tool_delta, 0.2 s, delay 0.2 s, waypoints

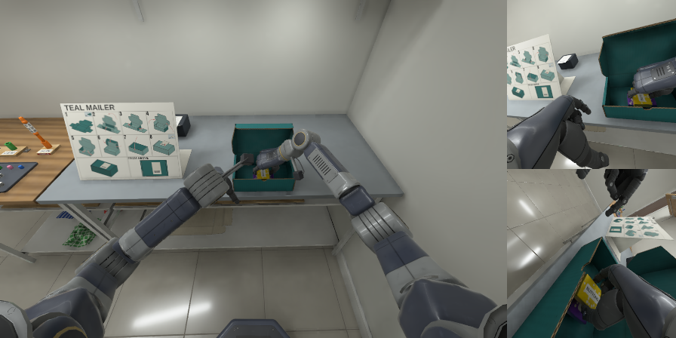R 49 557 533, -1 94 34, -100 0 -2, 24, tips 16 28 123, 16 88 126, 6 45 63, -10 43 56, -22 42 51. L -78 478 381, 29 94 17, 51 0 -86, 55, tips 15 1 125, 15 -94 125, 6 -43 74, -10 -40 66, -22 -39 59. Base. Camera 1395, 0 71 70, 100 0 0

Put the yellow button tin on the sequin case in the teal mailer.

R501500503500500501486t500509498i500489500m500499501r500500500l501499501 L500496488500500501496t500496500i500503500m500500500r500500500l500500500 B501501500
